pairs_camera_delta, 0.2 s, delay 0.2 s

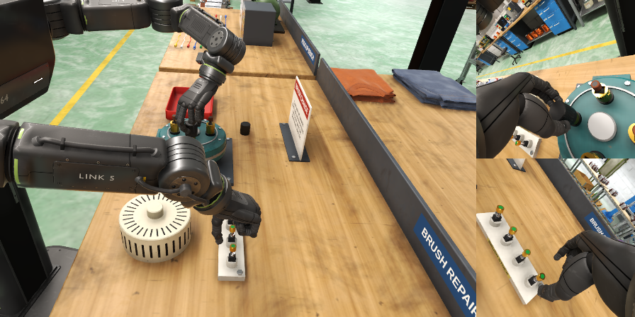R -5 134 624, -7 83 56, 91 -18 38, 30, tips 13 10 105, 12 69 105, 5 37 62, -9 33 56, -18 33 50. L -113 -81 852, -7 82 56, 67 -38 64, 27, tips 13 -19 105, 20 -59 106, 5 -58 106, -8 -34 56, -18 -33 50. Base. Camera 1435, 7 -82 -56

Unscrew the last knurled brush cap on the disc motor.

R: position x=+0 y=-1 z=+0 grip=+1 thumb thumb_x=+0 thumb_y=+0 thumb_z=+0 index index_x=+0 index_y=+1 index_z=+0 middle middle_x=+0 middle_y=+0 middle_z=+0 ring ring_x=+0 ring_y=+0 ring_z=+0 little little_x=+0 little_y=+0 little_z=+0 | L: position x=+0 y=-1 z=+1 rotation rx=+2.5 ry=-25.2 rz=-17.3 grip=-19 thumb thumb_x=+3 thumb_y=-26 thumb_z=-10 index index_x=-1 index_y=+12 index_z=-4 middle middle_x=+0 middle_y=+11 middle_z=-4 ring ring_x=+0 ring_y=+0 ring_z=-3 little little_x=+2 little_y=+0 little_z=-3 | base forward=+0 left=+0 turn_left=+0.0
